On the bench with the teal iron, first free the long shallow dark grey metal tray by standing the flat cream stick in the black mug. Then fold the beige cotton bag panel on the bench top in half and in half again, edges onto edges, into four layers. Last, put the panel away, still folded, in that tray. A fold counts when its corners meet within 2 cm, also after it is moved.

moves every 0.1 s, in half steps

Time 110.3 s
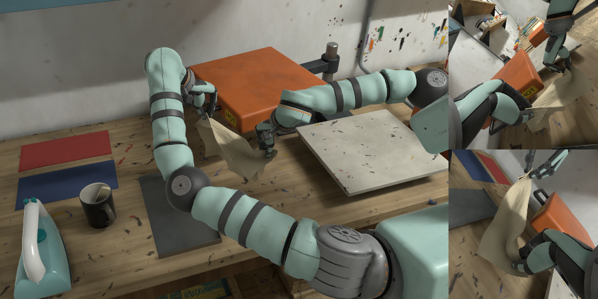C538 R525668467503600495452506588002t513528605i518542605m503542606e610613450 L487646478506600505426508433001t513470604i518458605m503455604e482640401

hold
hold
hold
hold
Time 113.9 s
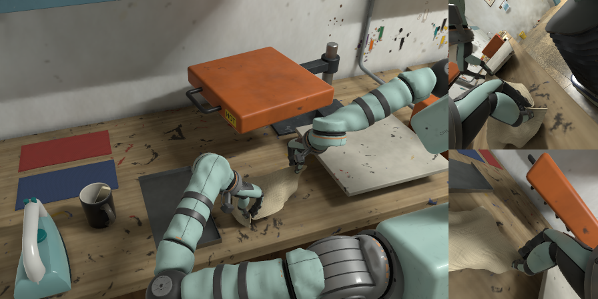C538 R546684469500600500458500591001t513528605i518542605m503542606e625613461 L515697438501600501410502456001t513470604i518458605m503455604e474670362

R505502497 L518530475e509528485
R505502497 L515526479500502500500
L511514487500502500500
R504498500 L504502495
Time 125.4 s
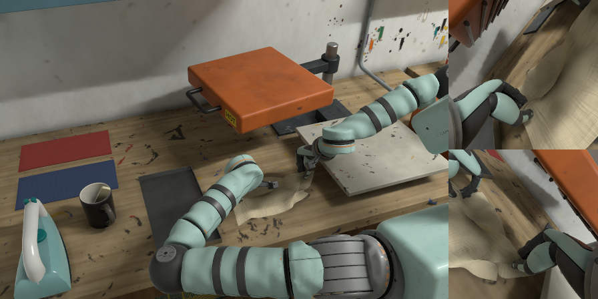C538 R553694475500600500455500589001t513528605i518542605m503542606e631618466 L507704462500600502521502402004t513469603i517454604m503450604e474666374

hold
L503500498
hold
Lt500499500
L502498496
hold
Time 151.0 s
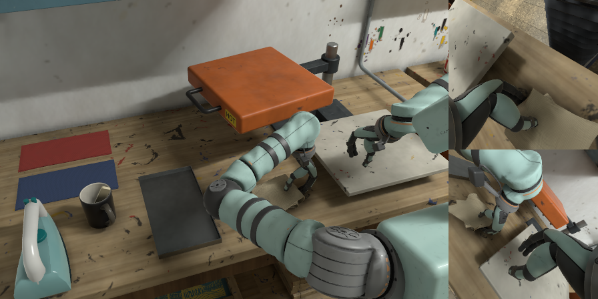C538 R584669461501600500453500588032t513517605i518561605m503562605e662598461 L546700465449585485419447476035t512485605i518438606m503437606e498664418

hold
hold
hold
L506496499501500494500
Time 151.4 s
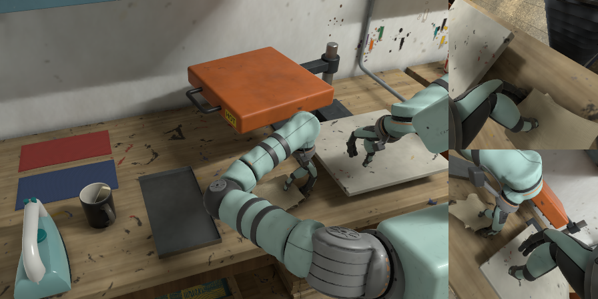C538 R584669461501600500453500588032t513517605i518561605m503562605e662598461 L546700465449585485419447476037t512486605i518436605m503436605e498664418

L513496502504500491500e505520497
L514496503504500488500e506522499
L513496502504500488500e503518498
L513494502504500488500e502516496
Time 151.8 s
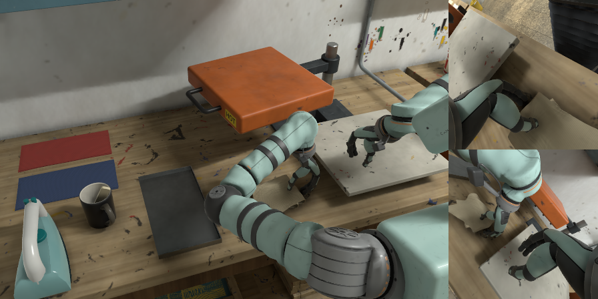C538 R584669461501600500453500588032t513517605i518561605m503562605e662598461 L549700466456589487415454474038t512486605i518436605m503436605e498667417

L513490502503500486500e502514496
L509476499506500482500e498510492
L503464498506500480500
L501460497507500477500
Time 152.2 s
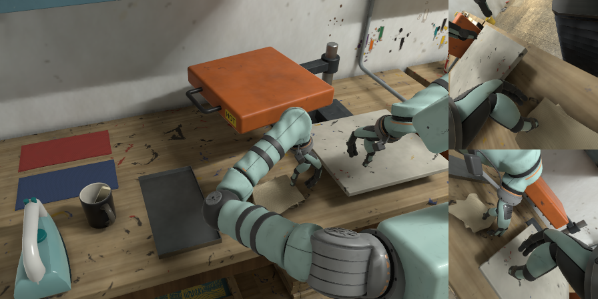C538 R584669461501600500453500588032t513517605i518561605m503562605e662598461 L551695466470595491409469473038t512486605i518436605m503436605e497669415

L498462497507500477500
L490466492509498476500
L484472486509498473500
L479478480508498471500
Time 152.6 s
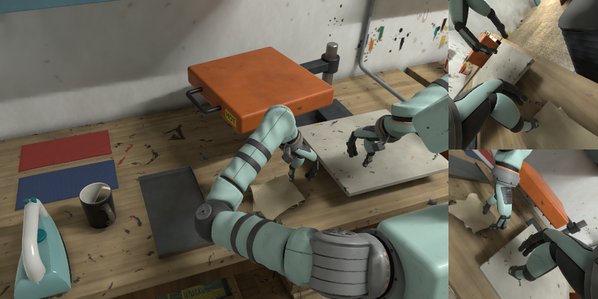C538 R584669461501600500453500588032t513517605i518561605m503562605e662598461 L549688464490600498405490470038t512486605i518436605m503436605e493672409

L473482479508496471500
L469490472508496474500e482540448
L466498464508498474500
L464508456507500477500
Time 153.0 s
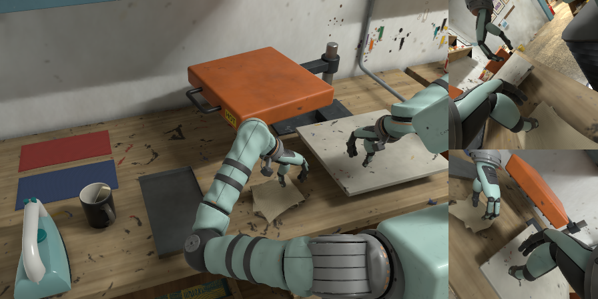C538 R584669461501600500453500588032t513517605i518561605m503562605e662598461 L543687459509600504406509468038t512486605i518436605m503436605e488680396

L461516449506500480500
L465518451504500483500
L473516460503500489500
L486508478501500494500
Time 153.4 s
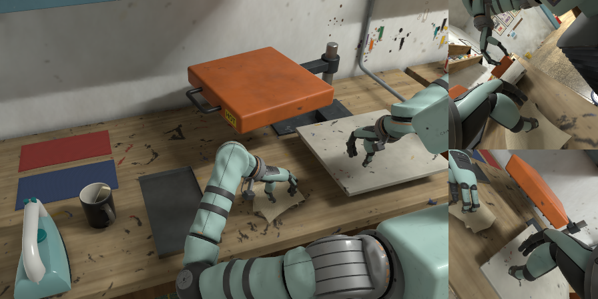C538 R584669461501600500453500588032t513517605i518561605m503562605e662598461 L535691449522597508408524469038t512486605i518436605m503436605e485687380

hold
hold
hold
L504502495500502496500t500502500i500498500m500498500
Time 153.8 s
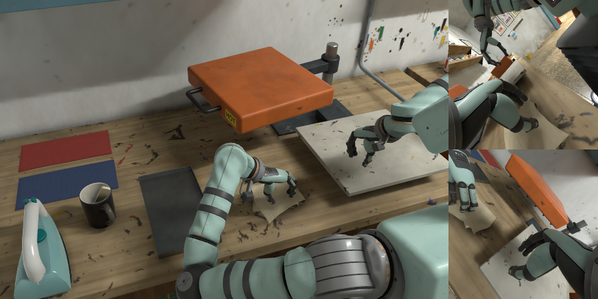C538 R584669461501600500453500588032t513517605i518561605m503562605e662598461 L535691449522597508408524469038t512486605i518436605m503436605e485687379

L504506491502502492500t500508500i500493500m500492500
L504508491504502491500t500509500i500491500m500491500
L506508491504504491500
L507506493504502491500
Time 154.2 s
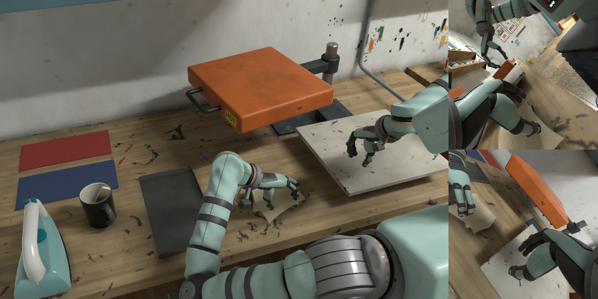C538 R584669461501600500453500588032t513517605i518561605m503562605e662598461 L536694447530595510409532472054t512494605i518427605m503427605e486691376

L505508492504502491500
L505512492502502492500e516524492
L506518494501502494500
L504520495
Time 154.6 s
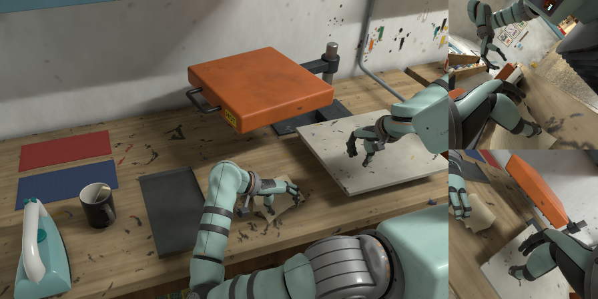C538 R584669461501600500453500588032t513517605i518561605m503562605e662598461 L537698446536593511411537474056t512495605i518426605m503426605e489696374

L502520496
L502514499
L500510500
L495504503
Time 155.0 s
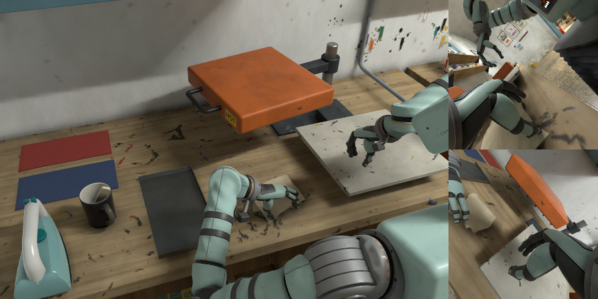C538 R584669461501600500453500588032t513517605i518561605m503562605e662598461 L536701446536593511411537474056t512495605i518426605m503426605e491698372

L490498506
L487498510
L486498511
L487498510t500502499
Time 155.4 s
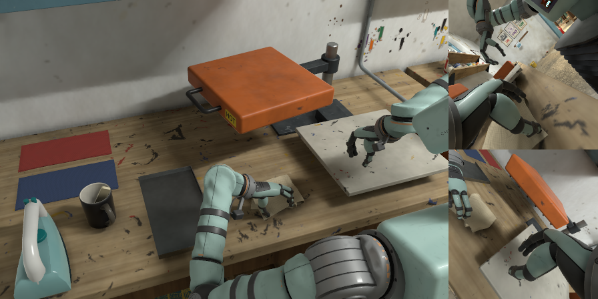C538 R584669461501600500453500588032t513517605i518561605m503562605e662598461 L533701448535593511411537474055t513494605i518426605m503426605e490697374

L489496509
L494496506
hold
hold
hold
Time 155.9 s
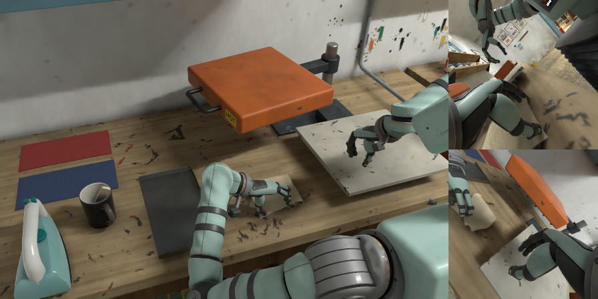C538 R584669461501600500453500588032t513517605i518561605m503562605e662598461 L532701450535593511411537474056t513495604i518426605m503426605e490696375

hold
hold
L502480499
L504464500499500503500
L510460505496498512500
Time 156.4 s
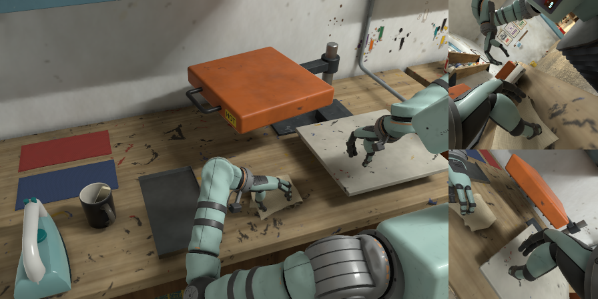C538 R584669461501600500453500588032t513517605i518561605m503562605e662598461 L532696450533594510410535473057t513496604i518426605m503426605e488694376

L517462513493498523500t500499501
L522464517492498529500e487452555
L525468518491498531500
L526470519489498532500
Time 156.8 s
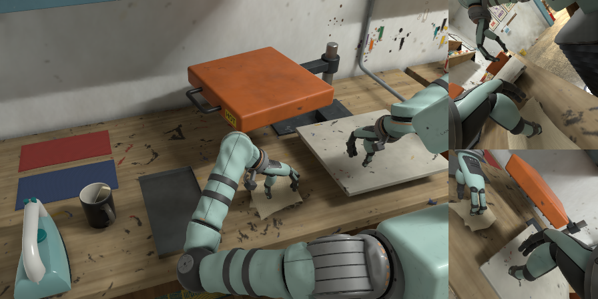C538 R584669461501600500453500588032t513517605i518561605m503562605e662598461 L536690454511599503405512470056t513495605i518426605m503426605e485683386

L525470518489498532500
L525476518490498530500
L522482517492498529500
L520490518493498530500
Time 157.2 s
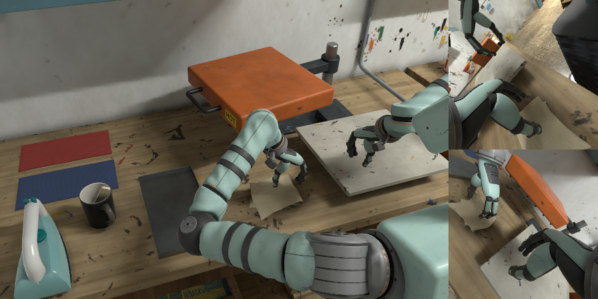C538 R584669461501600500453500588032t513517605i518561605m503562605e662598461 L540686458487599496406486469056t513495605i518426605m503426605e485670399

L522498517492498529500
L522504517492500529500
L522506517492500529500
L522506517492500529500
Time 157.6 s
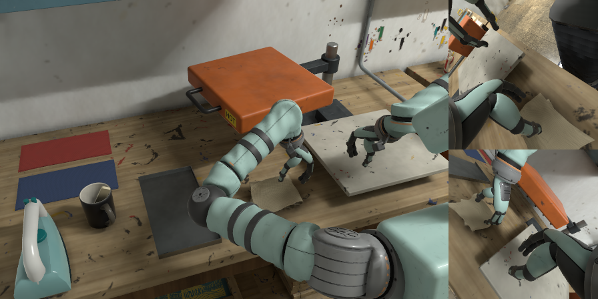C538 R584669461501600500453500588032t513517605i518561605m503562605e662598461 L544687462465593489412464470056t513495605i518426605m503426605e490661410

L520506518490500530500e540476550
L520506518490500530500
L522508517491500527500
L521514515492502526500
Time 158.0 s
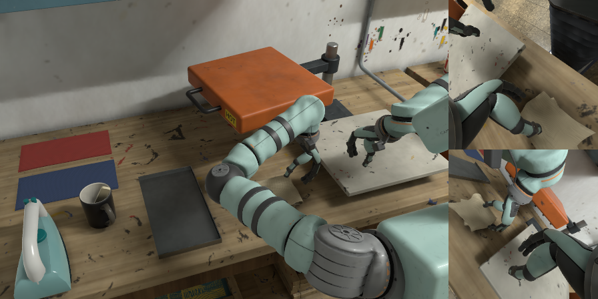C538 R584669461501600500453500588032t513517605i518561605m503562605e662598461 L547689466446582481422443474056t513495605i518426605m503426605e499655421

L517522513493502523500
L511532507497500514500
L503540501
L491532494
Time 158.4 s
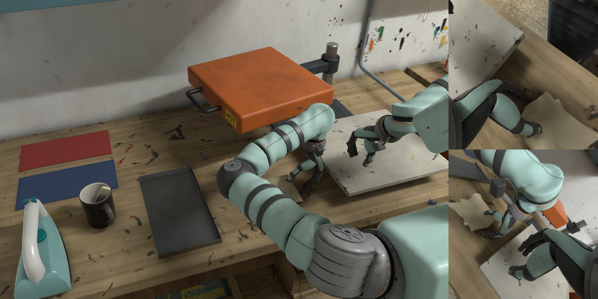C538 R585669461501600500453500588032t513517605i518561605m503562605e662598461 L549697468439576479428435476056t513495605i518426605m503426605e505656425

L483518492
L478506490500500500500
L477498489
L477498489
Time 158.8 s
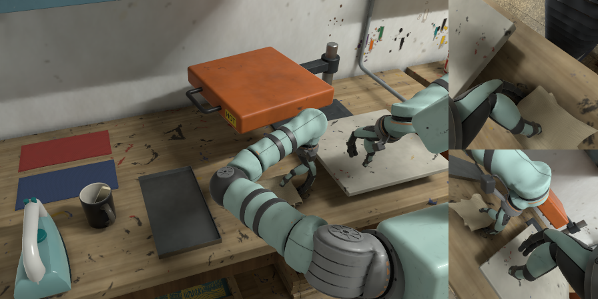C538 R584669461501600500453500588032t513517605i518561605m503562605e662598461 L544699466439576480428435476056t513495605i518426605m503426605e501658422

L478498490
hold
L498496497
hold
hold
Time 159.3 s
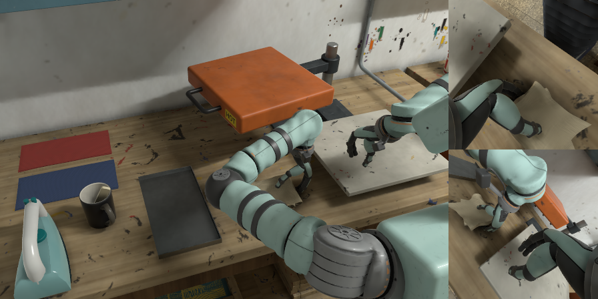C538 R584669461501600500453500588032t513517605i518561605m503562605e662598461 L541699465439576480428435476056t513495605i518426605m503426605e499658420

L499498498502500496500t500499500i500503500m500503500
L496502498504500491500t500493500i500509500m500508500e493524488
L496502498504500488500t500490500i500512500m500512500
L496502498504500488500t500490500i500512500m500512500
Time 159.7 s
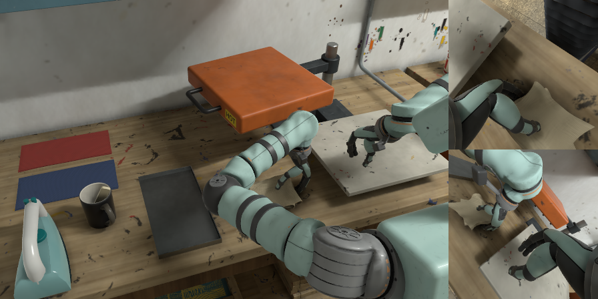C538 R584669461501600500453500588032t513517605i518561605m503562605e662598461 L541700465443580481424440474043t513489605i518434605m503433605e497661418

L498502497504500488500t500490500i500512500m500512500
L498502497504500488500t500490500i500512500m500512500
L498500497504500488500t500489500m500511500
L499502498504500491500t500489500i500506500m500505500
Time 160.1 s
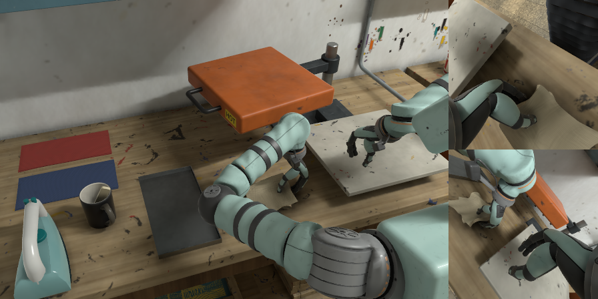C538 R584669461501600500453500588032t513517605i518561605m503562605e662598461 L540701465451586484419449473017t513478605i518448606m503448605e495665414

L499502498502500492500t500495500i500504500m500503500
L501500497503500493500t500498499i500502500
L501500497502500496500t500493498i499506499m500504499
L502500499501500497500t501489496i499508497m500506498
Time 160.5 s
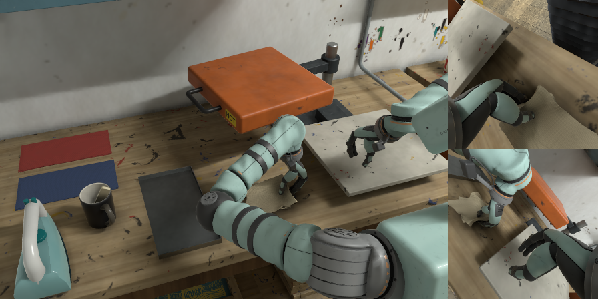C538 R584669461501600500453500588032t513517605i518561605m503562605e662598461 L540702465456589486416453472007t513471604i518452605m503451605e494668413

L502500499501500497500t501489496
L502500499501500497500t501493498i500505498
L501500497t500495499i500503499m501502500
L501500497501500497500
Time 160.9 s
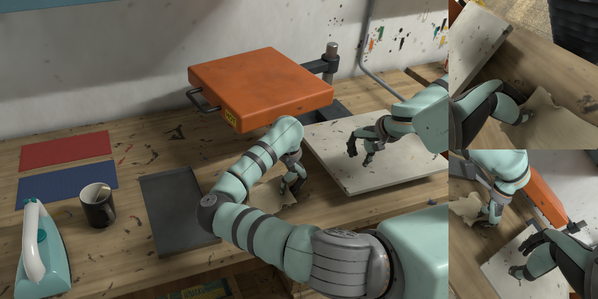C538 R584669461501600500453500588032t513517605i518561605m503562605e662598461 L540703465457589486415455472003t513469604i517453605m503454605e494668412

Lt500496499i500503499
Lt500497499m500502499
Lt500498499i500502499
Lt500499500i500502500
Lt500499500i500501500m500501500
Lt500499500
Lt500499500
Lt500498499i500502499
Lt500494499i500504499m500503499
L502496499
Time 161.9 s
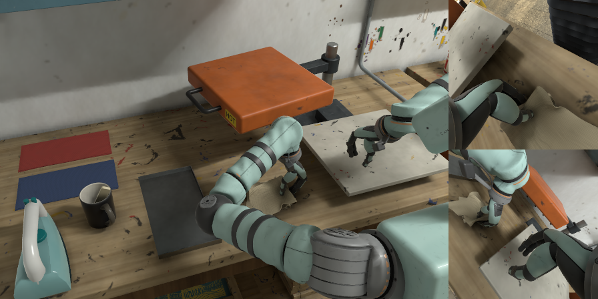C538 R584669461501600500453500588032t513517605i518561605m503562605e662598461 L540703465458590486415456471004t513470604i518453605m504454606e494669412

L501486497t500494498i499505498
L501476497502500499500t500494498i499505498
L501472497502500496500t500496499i500504499
L501470497501500494500t500497499i500503499
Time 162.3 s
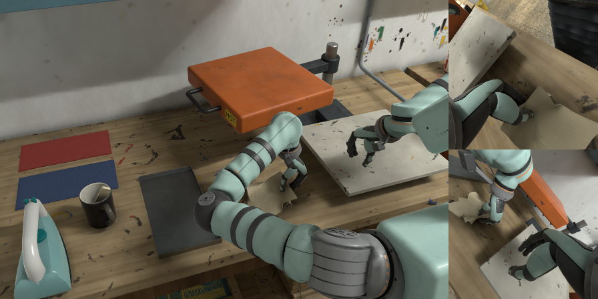C538 R584669461501600500453500588032t513517605i518561605m503562605e662598461 L540698465460591487414458471003t513470604i518454605m504454606e493667412

L499464498502500492500i500502499m500502499
L498458497504500488500t500497499e494494494
L498454497506500482500t500498500i500502500e491500489
L498454497507500481500t500497500
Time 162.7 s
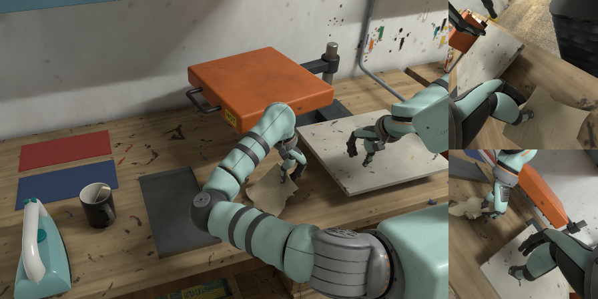C538 R584669461501600500453500588032t513517605i518561605m503562605e662598461 L540690465470595490410469470003t513470605i518454606m503455605e491665410

L498456497507500481500
L498456497506500480500
L499460498505500478500
L502464499505500478500
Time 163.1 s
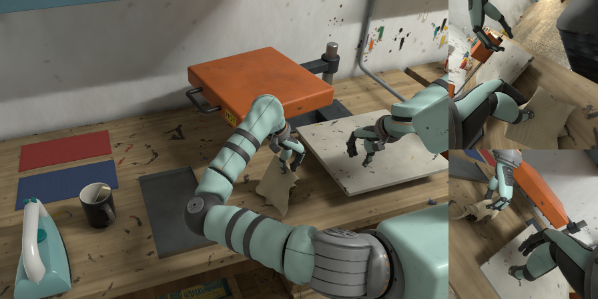C538 R584669461501600500453500588032t513517605i518561605m503562605e662598461 L540681465486599495406485469003t513470605i518454606m503455605e488664407

L502466499508500479500
L503468498508500479500t500497499
L506470499507500477500
L504470500507500477500
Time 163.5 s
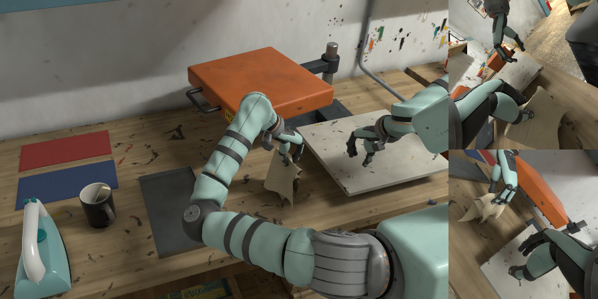C538 R584669461501600500453500588032t513517605i518561605m503562605e662598461 L541674465504600501405504468003t513470605i518454606m503455605e487666404

L504474500507500481500e504522495
L504480500505500485500
L503488498502500492500
hold
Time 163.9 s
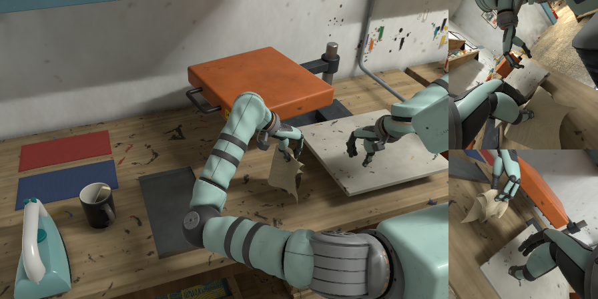C538 R584669461501600500453500588032t513517605i518561605m503562605e662598461 L542671465513599504406513469003t513470605i518454606m503455605e487669403

hold
hold
hold
hold
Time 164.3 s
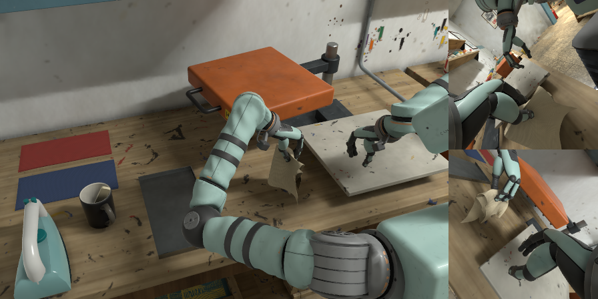C538 R584669461501600500453500588032t513517605i518561605m503562605e662598461 L542671465513599504406513468003t513470605i518454606m503455605e487669403

L503498498
hold
hold
hold
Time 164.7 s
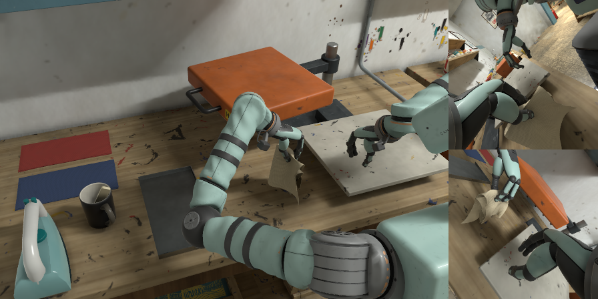C538 R584669461501600500453500588032t513517605i518561605m503562605e662598461 L542671465513599504406513468003t513470605i518454606m503455605e487669403

hold
hold
hold
hold
L504498500504500491500
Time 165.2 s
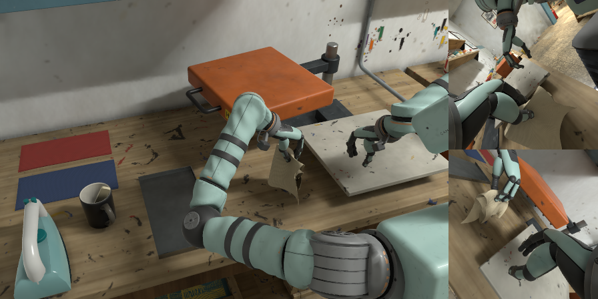C538 R584669461501600500453500588032t513517605i518561605m503562605e662598461 L542671465513599504406513469003t513470605i518454606m503455605e487669403

L509498499507500481500
L512500500509500476500
L512500500509500473500
L512500500509500473500
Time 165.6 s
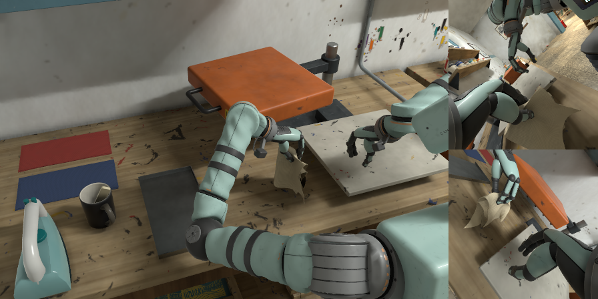C538 R584669461501600500453500588032t513517605i518561605m503562605e662598461 L544672466530595510410531470003t513470605i518454606m503455605e489677400

L513500499508500471500
L512502500510500470500
L512502500511500472500
L513502502511500472500
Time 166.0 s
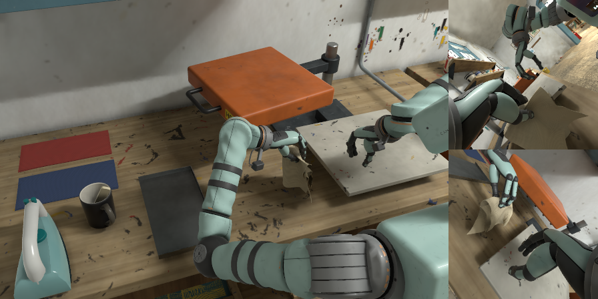C538 R584669461501600500453500588032t513517605i518561605m503562605e662598461 L547672466550585517419552473003t513470605i518454606m503455605e493688397

L512504500509500473500
L493516493506500480500e526542482
L473528486503500486500
L458536481
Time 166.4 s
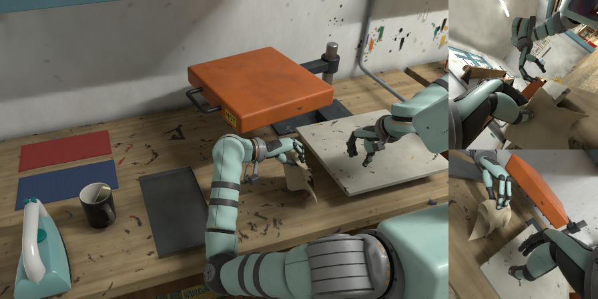C538 R584669461501600500453500588032t513517605i518561605m503562605e662598461 L546676465563575521429566476003t513470605i518454606m503455605e498697392

L449540477
L444538478
L443536479
L443536479
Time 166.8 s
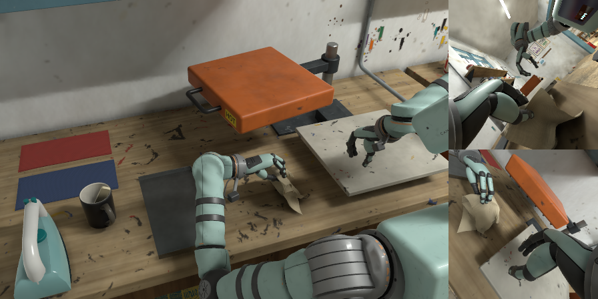C538 R584669461501600500453500588032t513517605i518561605m503562605e662598461 L533685461563574521430567476003t513470605i518454606m503455605e495699384

L444534478499500503500
L447532479498500508500
L451530481496500512500
L454530482495500515500
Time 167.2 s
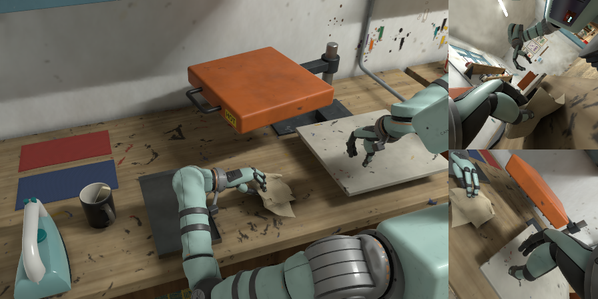C538 R584669461501600500453500588032t513517605i518561605m503562605e662598461 L520693456560578520427563475003t513470605i518454606m503455605e491697378

L456528482496500517500
L460522485495500515500
L463518485496500512500e490490499
L468512487
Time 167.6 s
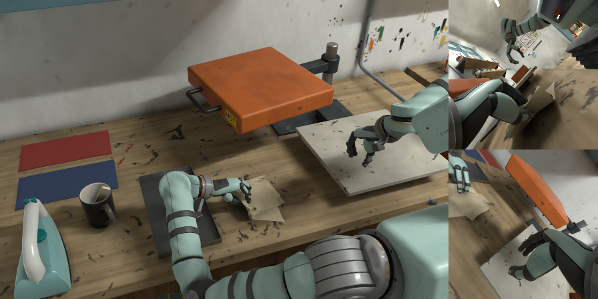C538 R584669461501600500453500588032t513517605i518561605m503562605e662598461 L511699453552583518421555473003t513470605i518454606m503455605e488694375

L475506490498500504500
L487500494
hold
L502496499501500502500
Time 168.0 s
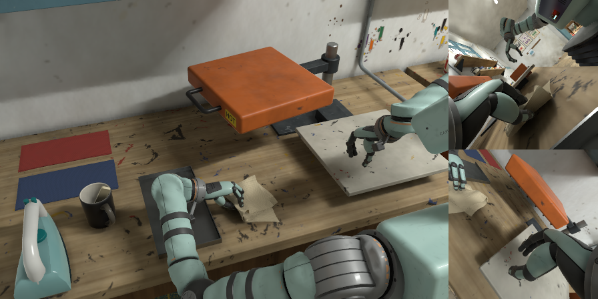C538 R584669461501600500453500588032t513517605i518561605m503562605e662598461 L506701452550585517420553473004t513470605i518454606m503455605e487693374

hold
hold
L503494498t500498500m500501500
L503492498t500504500i500495500m500494501
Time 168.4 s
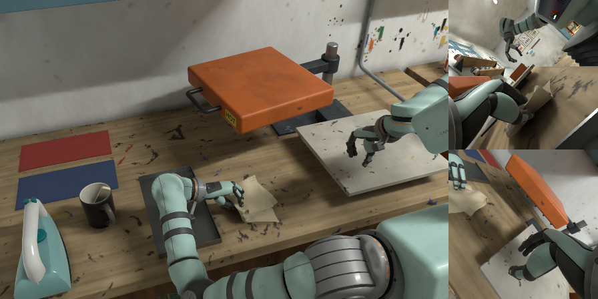C538 R584669461501600500453500588032t513517605i518561605m503562605e662598461 L506701452550585517419553473004t513470605i518454606m503455605e487693374

Lt500516500i500482501m500481501
Lt500523499i500475500m500479500
Lt500520499i500478499m500479499
Lm500487499
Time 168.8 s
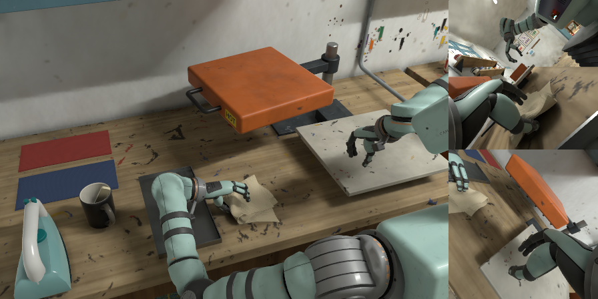C538 R584669461501600500453500588032t513517605i518561605m503562605e662598461 L506700452550585517419553473044t513490605i518432606m503434606e487693374

hold
Lt500503500
L502496499t500503500
Lt500504500
L499496498499500503500
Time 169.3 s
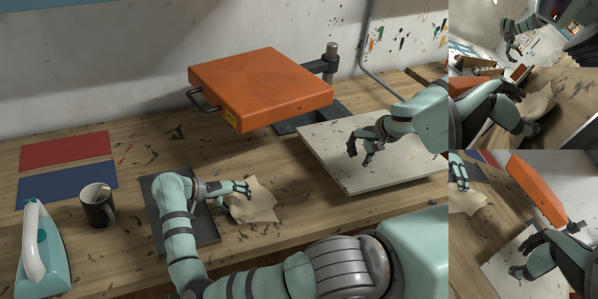C538 R584669461501600500453500588032t513517605i518561605m503562605e662598461 L506700452550585517419552473055t513494604i518427605m503427605e487693374

L492494495497500507500
L487492494496500509500
L486490492497500511500t500500501
L489482493497500514500t500499500
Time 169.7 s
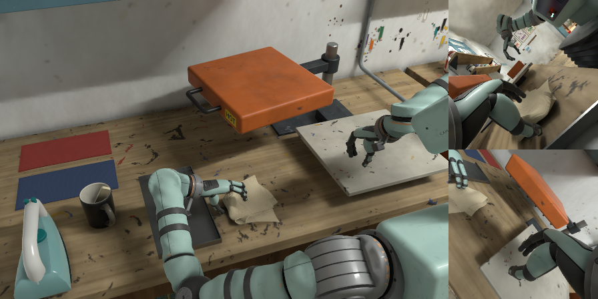C538 R584669461501600500453500588032t513517605i518561605m503562605e662598461 L503699450543589515416546472057t512496605i518427605m503427605e485690374

L494470494494500518500
L497464495494500520500
L500460496492500521500
L512464500492500521500
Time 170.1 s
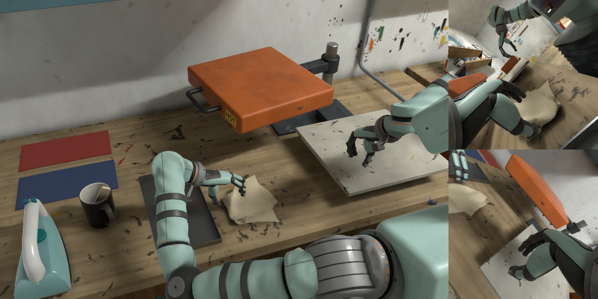C538 R584669461501600500453500588032t513517605i518561605m503562605e662598461 L502692450528595510410530469056t513495604i518427605m503427605e480682374

L528472504491500524500
L546480507492500526500
L560488510491500527500
L563492511491500524500e506490536
